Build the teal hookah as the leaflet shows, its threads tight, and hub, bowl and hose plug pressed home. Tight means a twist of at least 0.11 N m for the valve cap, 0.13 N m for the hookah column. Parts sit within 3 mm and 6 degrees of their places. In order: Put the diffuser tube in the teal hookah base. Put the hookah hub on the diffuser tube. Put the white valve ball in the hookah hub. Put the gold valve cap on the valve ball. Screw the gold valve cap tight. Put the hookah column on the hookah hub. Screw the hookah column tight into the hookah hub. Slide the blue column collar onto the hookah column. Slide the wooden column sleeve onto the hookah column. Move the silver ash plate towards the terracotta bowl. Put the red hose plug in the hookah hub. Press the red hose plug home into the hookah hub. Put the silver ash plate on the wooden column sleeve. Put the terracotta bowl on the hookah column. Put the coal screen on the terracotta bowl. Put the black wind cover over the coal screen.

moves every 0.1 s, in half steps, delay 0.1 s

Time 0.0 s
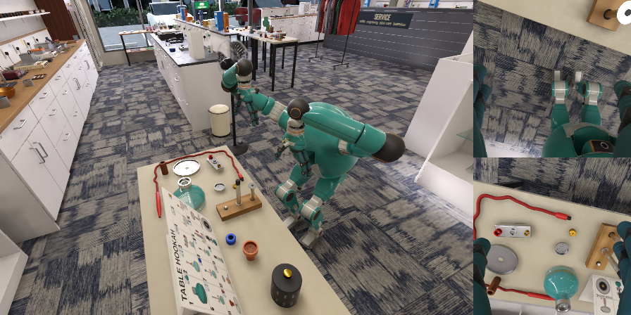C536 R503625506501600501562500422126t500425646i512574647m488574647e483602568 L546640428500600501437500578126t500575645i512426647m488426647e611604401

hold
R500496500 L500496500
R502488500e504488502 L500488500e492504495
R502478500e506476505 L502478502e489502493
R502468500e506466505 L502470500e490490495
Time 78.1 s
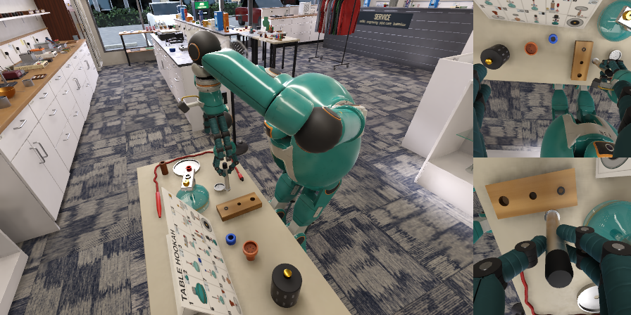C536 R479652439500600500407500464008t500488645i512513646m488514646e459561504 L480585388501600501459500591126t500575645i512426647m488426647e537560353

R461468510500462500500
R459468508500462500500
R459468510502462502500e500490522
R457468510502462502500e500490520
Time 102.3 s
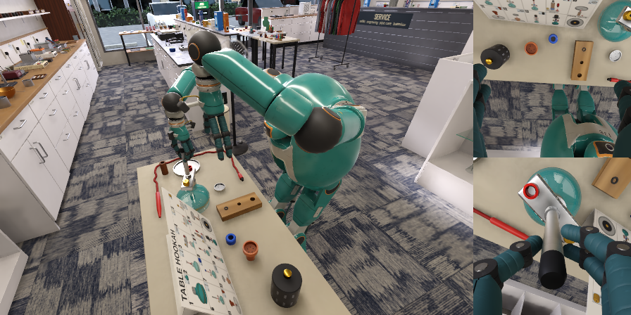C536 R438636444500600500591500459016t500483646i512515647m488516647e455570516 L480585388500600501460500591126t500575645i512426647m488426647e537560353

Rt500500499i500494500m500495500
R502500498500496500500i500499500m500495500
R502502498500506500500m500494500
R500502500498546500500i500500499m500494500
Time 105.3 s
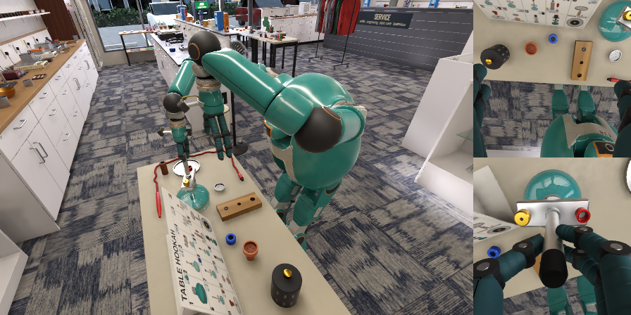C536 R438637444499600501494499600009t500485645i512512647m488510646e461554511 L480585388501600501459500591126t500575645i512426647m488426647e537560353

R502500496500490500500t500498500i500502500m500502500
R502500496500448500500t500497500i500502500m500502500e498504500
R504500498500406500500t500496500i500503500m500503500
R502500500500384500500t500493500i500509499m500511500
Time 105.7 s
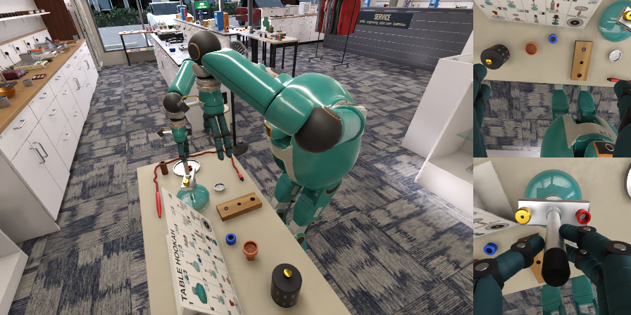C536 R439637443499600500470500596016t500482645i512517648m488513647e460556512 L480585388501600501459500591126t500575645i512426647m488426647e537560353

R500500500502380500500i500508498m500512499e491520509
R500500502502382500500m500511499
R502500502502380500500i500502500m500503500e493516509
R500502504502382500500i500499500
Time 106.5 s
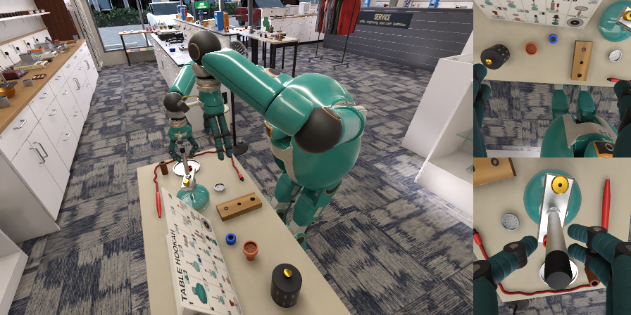C536 R439637444500600500411500454030t500476645i512524646m488524646e457563515 L480585388500600501459500591126t500575645i512426647m488426647e537560353

R498502502502382500500e494518501
R496500500500382500500
R496500500500382500500e498510502
R498500498502382502500
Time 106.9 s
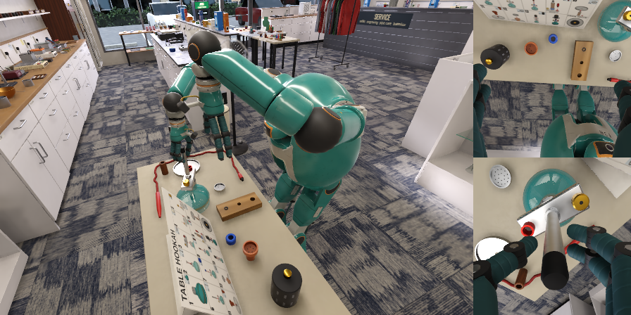C536 R438637444500600500479500402030t500476645i512523646m488523646e456567516 L480585388501600501459500591126t500575645i512426647m488426647e537560353

R498498496502382502500
R498502498502380500500e496514500
R498502498502380500500t500503500i500497500m500496500
R500500498502382500500t500504500i500496500m500495500
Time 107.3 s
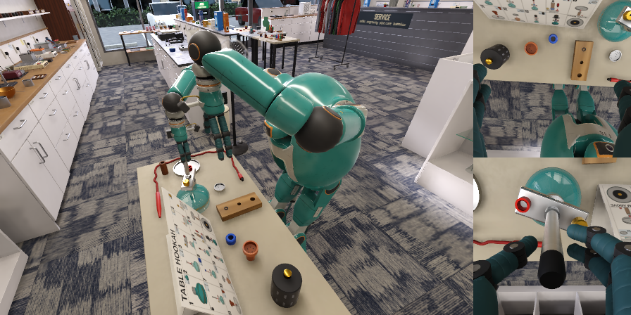C536 R437637444500600500562500421030t500476645i512523646m488523646e455570516 L480585388501600501459500591126t500575645i512426647m488426647e537560353

R500500498500382500500t500504500i500496500e498510500
R500500498500380500500t500504500i500496500m500495500
R500500496500390502500t500504500i500496500m500495500
R502500498502432500500t500504500i500496500m500495500
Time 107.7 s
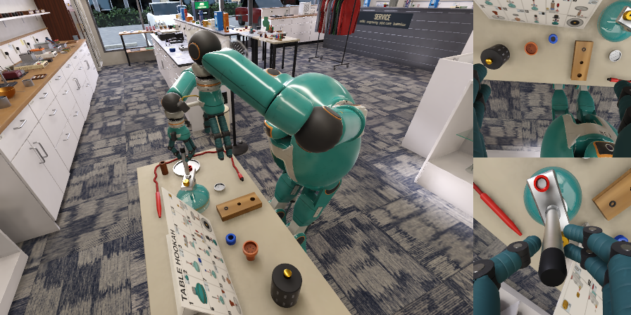C536 R438637443500600500600500496020t500481645i512518646m488518646e455572516 L480585388500600501459500591126t500575645i512426647m488426647e537560353

R500498500t500504500i500496500m500495500
R500498500500496500500t500502500i500496500m500495500
R500500500500506500500t500499500i500501500m500495500
R500502500500546500500i500501500m500495500e502490500
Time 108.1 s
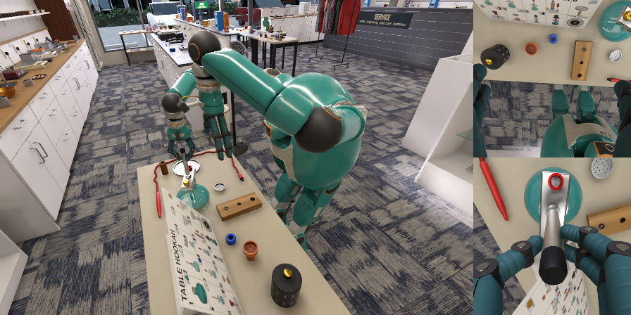C536 R438637443500600500599500516013t500483646i512516647m488512647e455573516 L480585388501600501459500591126t500575645i512426647m488426647e537560353

R500502502498592500500m500495500
R500500504498614500500m500495500
R500500504498618500500t500501500i500499500m500499500e502486500
R500500502500618500500t500509497i500493498m500494497
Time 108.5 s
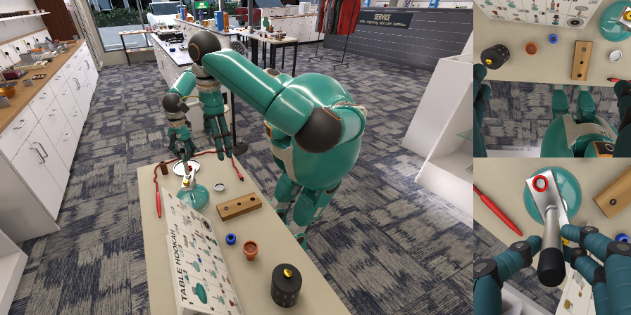C536 R438637444500600500588500453014t500482646i512517647m488509647e455570516 L480585388501600501459500591126t500575645i512426647m488426647e537560353

R500500504500618500500t500517493i500487495m500488493
R502500502498620498500t500521490i500484493m500483491e504486500
R506500503498620498500i500486494
R506498501498618500500t500520491m500485493
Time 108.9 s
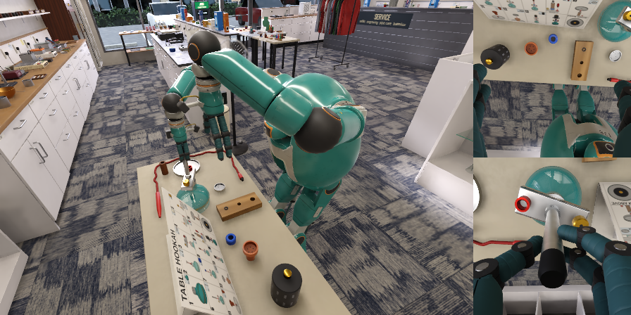C536 R437637444500600500520500402008t500485645i512513646m488507646e456568516 L480585388501600501459500591126t500575645i512426647m488426647e537560353

R506498501498618500500t500519491i500486494e504484498
R506498499498618500500
R508498499498618498500e505482494
R506498497498618498500e505482492
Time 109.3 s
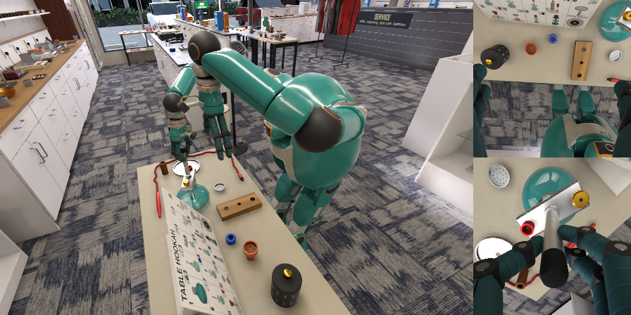C536 R438637445499600500438500421008t500485644i512513646m488507646e456564516 L480585388501600501459500591126t500575645i512426647m488426647e537560353

R507498495498618500500
R507498495498620500500
R507498495498610500500e507482491
R505498494498568500500
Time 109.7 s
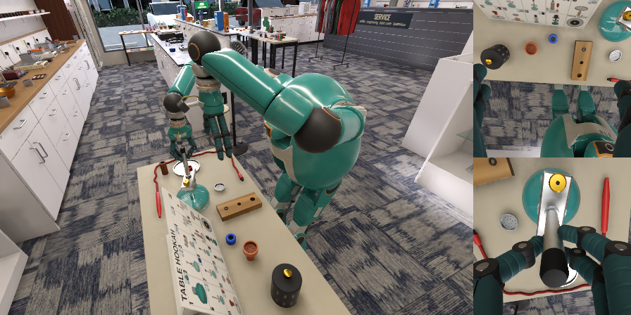C536 R438637445500600500400500497008t500485644i512514646m488507646e458561515 L480585388501600501460500591126t500575645i512426647m488426647e537560353

R505498494498526500500
hold
hold
R503502494500532498500t500522489i500481492m500483492
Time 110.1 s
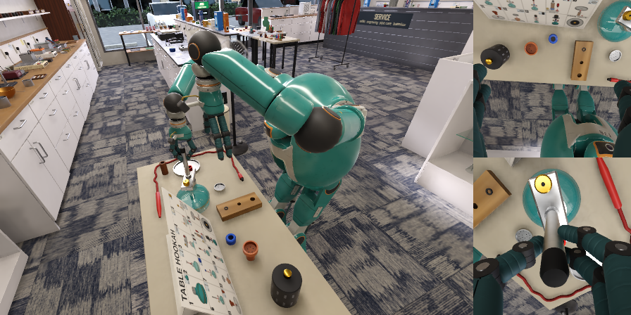C536 R438637445499600500402499518008t500486644i512514646m488507646e458560514 L480585388501600501459500591126t500575645i512426647m488426647e537560353

R503506492498566498500t500531481i500474487m500475486
R503508492498580500500t500532480i500473486e505488488
R503510492498582500500m500474485
R501510492498584500500t500531481
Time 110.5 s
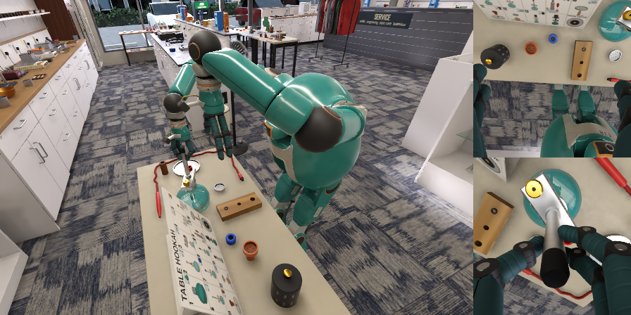C536 R439638444499600500420499560006t500487644i512514645m488507646e459558513 L480585388501600501460500591126t500575645i512426647m488426647e537560353

R501508492498578500500
R501508492498548500500
R501508494498518498500
hold
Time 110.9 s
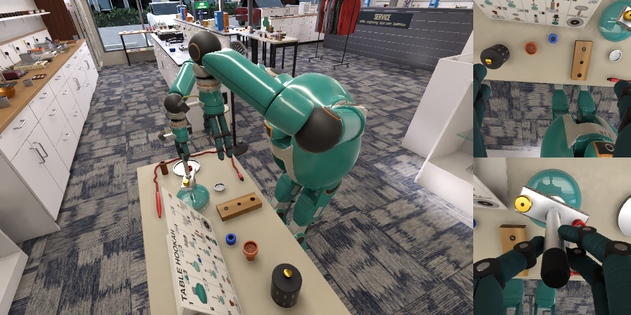C536 R439638444499600501454499589006t500487644i512514645m488507646e459557512 L480585388501600501459500591126t500575645i512426647m488426647e537560353

hold
R501510494498518500500e503496494
R501510494498538500500
R501510494498544500500
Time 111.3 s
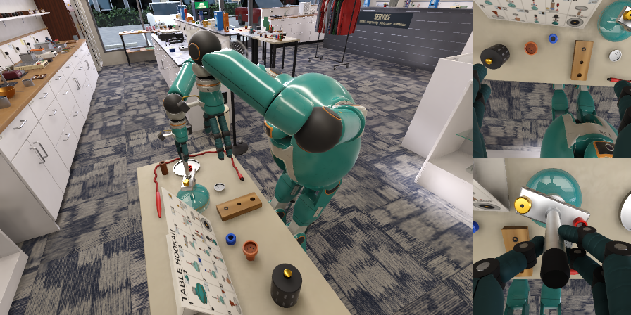C536 R439638444500600500464499593006t500487644i512514645m488507646e460556511 L480585388500600501459500591126t500575645i512426647m488426647e537560353

R499512494498542500500
R499510494498526500500i500472485m500475486
R501510494498510500500
hold
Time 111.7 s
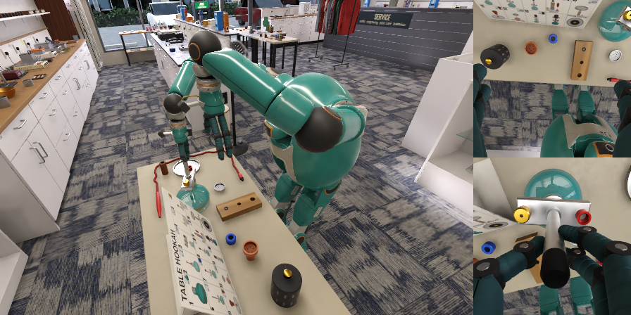C536 R439638444500600500488500599006t500487644i512514645m488506645e460555511 L480585388501600501459500591126t500575645i512426647m488426647e537560353

hold
Rt500523488i500478490m500481491
R498510496500500500500t500508496i500492497m500493497
Rt500499500i500501500m500501500
R500510496500490500500t500498500i500501500m500502500
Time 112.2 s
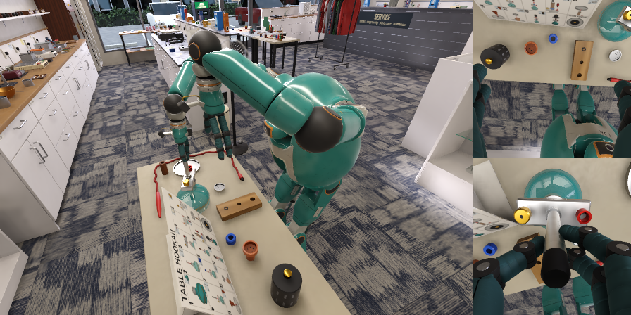C536 R439638444499600501489499599008t500486644i512516645m488507646e460555510 L480585388501600501459500591126t500575645i512426647m488426647e537560353

R500506498500448500500t500497500i500502500m500503500
R500502498500406500500t500496500i500502500m500504500e493514509
R498496500500386500500t500492501i500506500m500516501
R498494500500382500500i500507500m500519501e493516511
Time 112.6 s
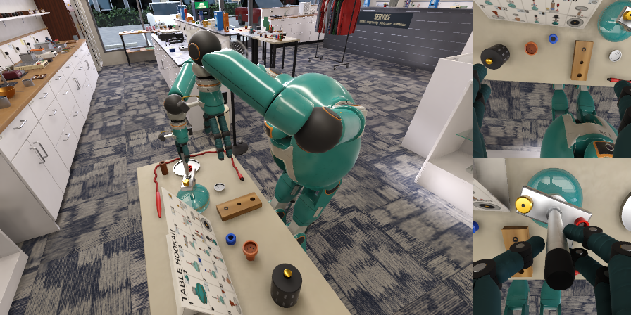C536 R439638444500600501438499579017t500482644i512521646m488511645e459558512 L480585388501600501459500591126t500575645i512426647m488426647e537560353

R498494502500380500500t500495501i500506500m500520501
R498496502502380500500i500501501m500509501e495514510
R500498502502382500500t500498501i500498501m500500501
R500500502502382500500t500503500m500496500
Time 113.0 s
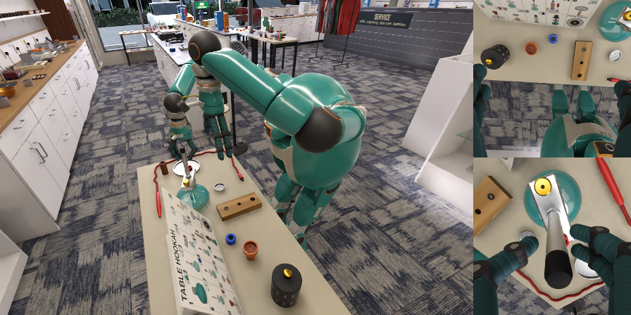C536 R439637444499600500400499503032t500477645i512525647m488528647e458561514 L480585388500600501459500591126t500575645i512426647m488426647e537560353

R498504504500382500500t500504501i500495500m500495500e493516507
R496502502500390500500i500494500m500494500
R498498500500432500500t500504500i500494500m500495500
Rt500505500i500494500m500495500
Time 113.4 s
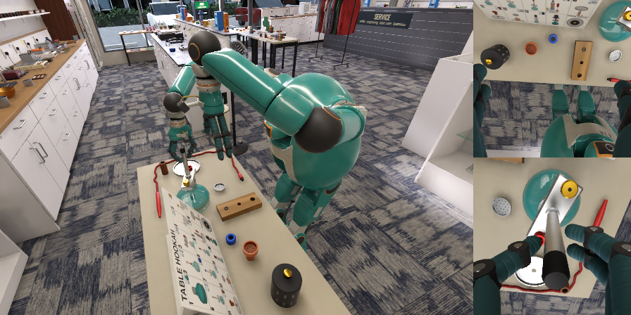C536 R438637444500600500423500436022t500481646i512519647m488521647e457564516 L480585388501600501459500591126t500575645i512426647m488426647e537560353

R500500500502496500500t500506500i500494500m500495500
R500502500t500505500i500494500m500495500
R500502500500500500500t500500499i500494500m500495500
R500502500500502500500t500499500i500494500m500495500
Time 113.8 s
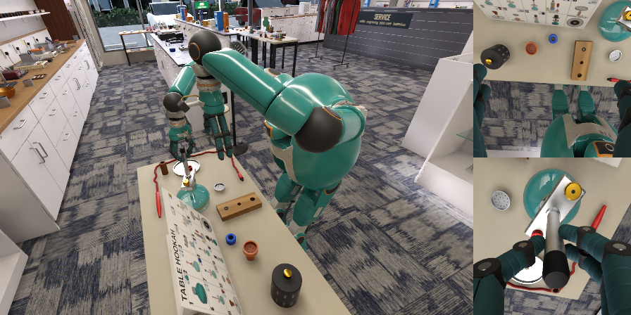C536 R438637444500600500424500435013t500485646i512514647m488516647e457564515 L480585388500600501459500591126t500575645i512426647m488426647e537560353

Rt500502499i500498499m500499499
Rt500511497i500494497m500495498
Rt500519492i500489494m500489495
Rt500523489i500484492m500484493
R498500500498504500500t500525487i500481491m500481492
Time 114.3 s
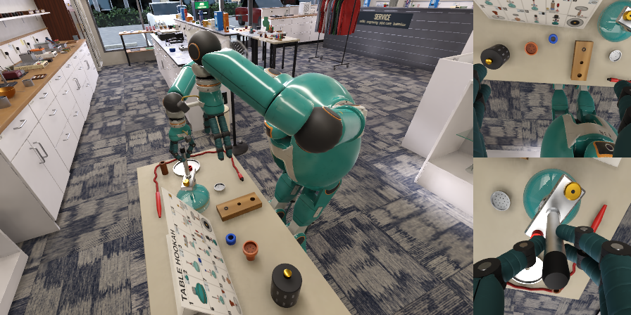C536 R439637444500600500424500435009t500487645i512512646m488515646e457564515 L480585388501600501459500591126t500575645i512426647m488426647e537560353

R498504500498520500500t500532480i500474487m500474487
R500508500500536500500t500533478i500474486m500473486
R500508500500546500500t500533478m500473486
R500508500500544500500
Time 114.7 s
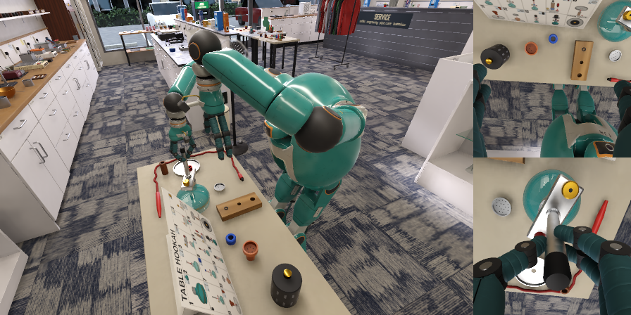C536 R439637444500600500414500450007t500488644i512510646m488514646e457564515 L480585388500600501459500591126t500575645i512426647m488426647e537560353

R500508500500528500500e502494496
hold
hold
hold
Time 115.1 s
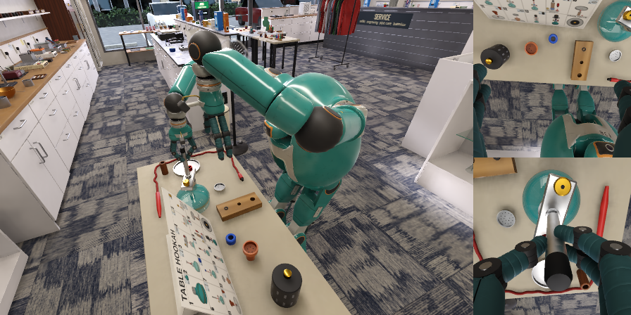C536 R439637444499600500406499465007t500488644i512510646m488514646e457563515 L480585388500600501459500591126t500575645i512426647m488426647e537560353

R500508500500520498500
R500510500500540498500
R500510500500548498500
R500510500500544498500
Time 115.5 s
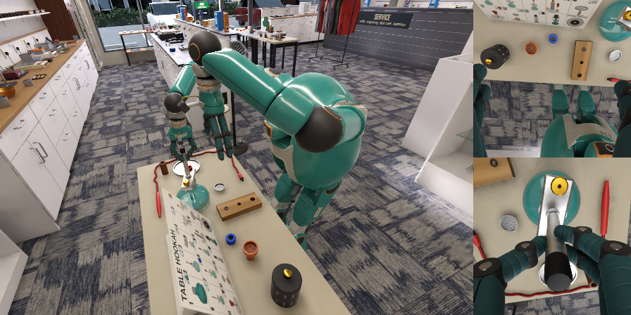C536 R439637444499600499402499483007t500488644i512510646m488514646e457562515 L480585388501600501459500591126t500575645i512426647m488426647e537560353

R500510500500528498500
hold
hold
R500510502502520498500
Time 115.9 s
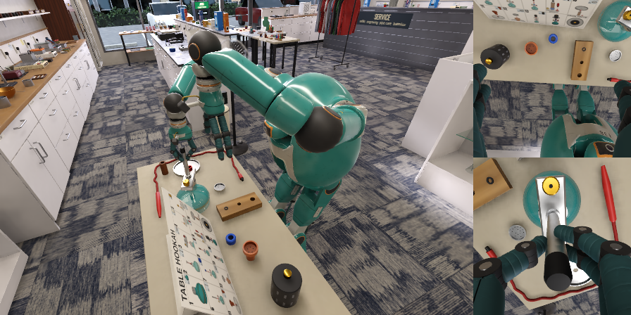C536 R439637444499600499400499499007t500488644i512510646m488514646e457562515 L480585388501600501459500591126t500575645i512426647m488426647e537560353

R500510500500540498500e503492494
R502512500500548498500
R502510500500546498500
R502510502500528498500
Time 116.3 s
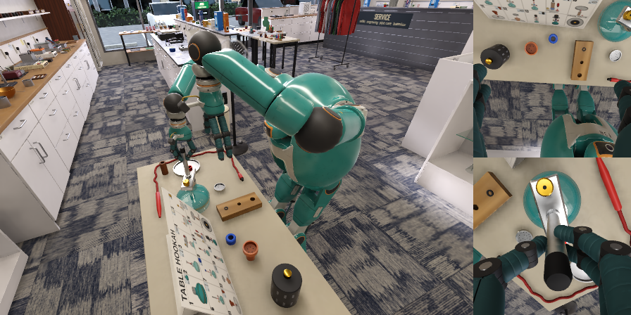C536 R439637444499600500403499526007t500488644i512510646m488514646e458560514 L480585388501600501459500591126t500575645i512426647m488426647e537560353

hold
hold
R502510502500520498500
R502510500500540498500
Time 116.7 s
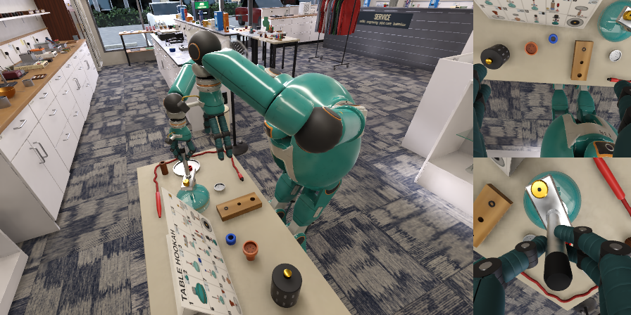C536 R439637444499600499406499535007t500488644i512510646m488514646e458560514 L480585388501600501459500591126t500575645i512426647m488426647e537560353

R502510500500548498500
R502510500500544498500
R504510502500528498500
R504510502500512498500
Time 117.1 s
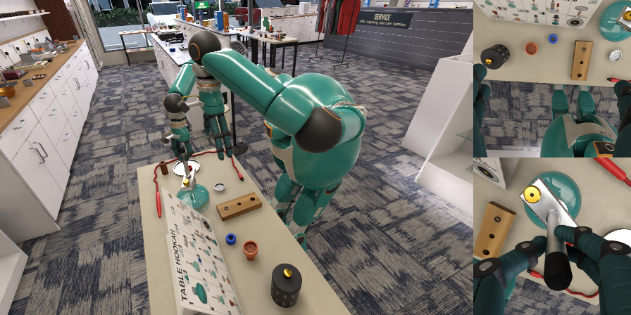C536 R438637443499600500422499562007t500488644i512510646m488514646e458559513 L480585388501600501459500591126t500575645i512426647m488426647e537560353

hold
hold
R504510500500520498500t500532480m500472486e502496496
R504510500500538498500e505492494
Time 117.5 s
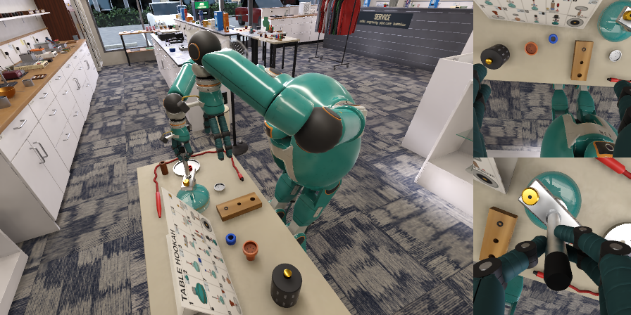C536 R438637443499600500424499565007t500488644i512510646m488514646e459559513 L480585388501600501459500591126t500575645i512426647m488426647e537560353

R504510500500546498500e503494494
R504510500500544498500e500500496
R504510500498530498500e500500498
hold
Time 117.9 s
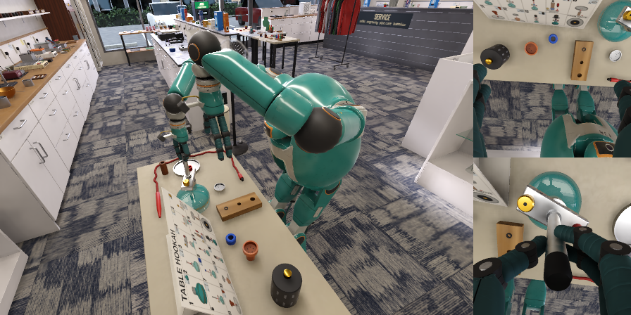C536 R438637443499600500448499585007t500488644i512510646m488514646e459557512 L480585388501600501459500591126t500575645i512426647m488426647e537560353

R506510501500502498500
hold
R506510501500502498500
R506510501500520498500
